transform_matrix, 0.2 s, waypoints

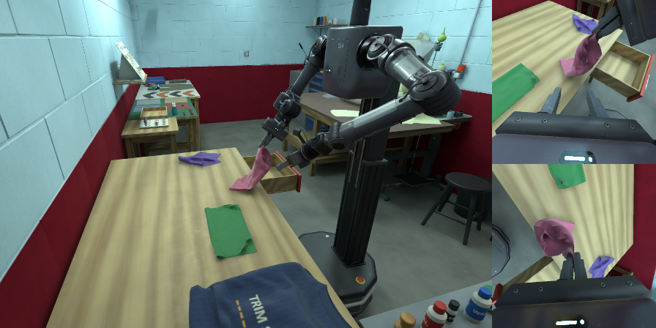R 442 -8 1016, 55 -16 -82, 79 -23 57, 3. L 392 144 983, 45 -62 -65, -81 -59 0, 50. Base. Camera 763 1106 1463, -20 -89 -42, -98 22 0
right matrix: 0.280 0.787 0.550 0.442 0.960 -0.228 -0.163 -0.008 -0.003 0.573 -0.819 1.016; gripper: 0.003
left matrix: 0.378 -0.811 0.447 0.392 -0.523 -0.585 -0.619 0.144 0.764 0.000 -0.645 0.983; gripper: 0.050
base: 0.000 0.000 0.000

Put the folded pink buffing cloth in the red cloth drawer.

right matrix: 0.280 0.788 0.549 0.442 0.960 -0.228 -0.162 -0.008 -0.003 0.572 -0.820 1.016; gripper: 0.000
left matrix: 0.373 -0.816 0.441 0.393 -0.526 -0.578 -0.624 0.144 0.764 0.001 -0.645 0.984
